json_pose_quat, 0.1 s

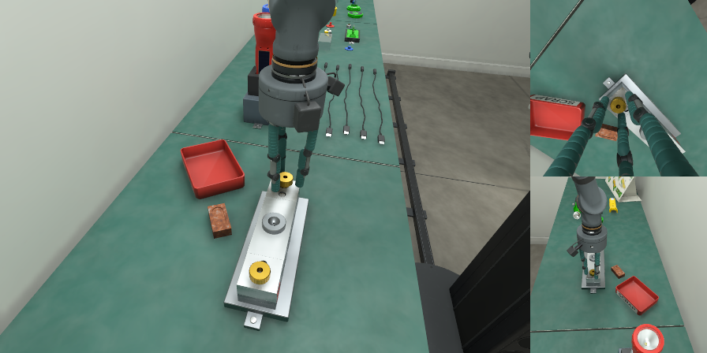R 528 137 85, -1 0 -100, -100 0 1, 38. Camera 472 563 462, 16 -73 -66, -97 -24 2
{"arm": {"position": [0.528, 0.137, 0.085], "rotation": [0.003, 0.706, -0.708, -0.001], "gripper": 0.038}}

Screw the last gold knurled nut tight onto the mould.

{"arm": {"position": [0.528, 0.136, 0.086], "rotation": [0.003, 0.852, -0.524, -0.001]}}
